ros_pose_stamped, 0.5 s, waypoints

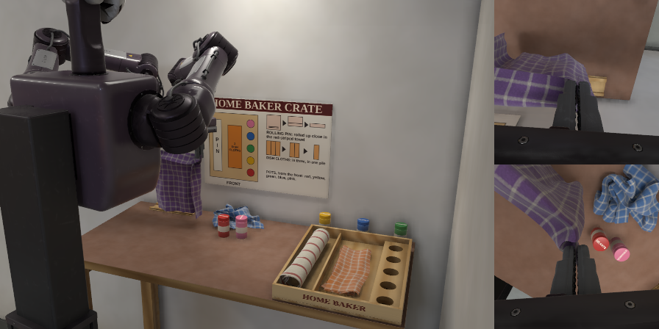R 545 76 266, 0 -1 -100, 81 -58 0, 2. L 517 249 266, 0 -1 -100, -16 99 -1, 2. Base. Camera -674 -824 672, 83 49 -28, 51 -86 0
right_pose: {position: {x: 0.5450, y: 0.0760, z: 0.2662}, orientation: {x: 0.889, y: 0.457, z: 0.000, w: 0.003}}
right_gripper: {position: 0.0025}
left_pose: {position: {x: 0.5172, y: 0.2491, z: 0.2662}, orientation: {x: -0.082, y: 0.997, z: -0.003, w: 0.001}}
left_gripper: {position: 0.0024}
base: {forward: 0.0000, left: 0.0000, turn_left: 0.000}

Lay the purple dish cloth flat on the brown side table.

right_pose: {position: {x: 0.5418, y: 0.0753, z: 0.2356}, orientation: {x: 0.889, y: 0.457, z: -0.001, w: 0.001}}
right_gripper: {position: 0.0032}
left_pose: {position: {x: 0.5136, y: 0.2482, z: 0.2365}, orientation: {x: -0.075, y: 0.997, z: 0.003, w: 0.000}}
left_gripper: {position: 0.0031}
base: {forward: 0.0000, left: 0.0005, turn_left: 0.000}
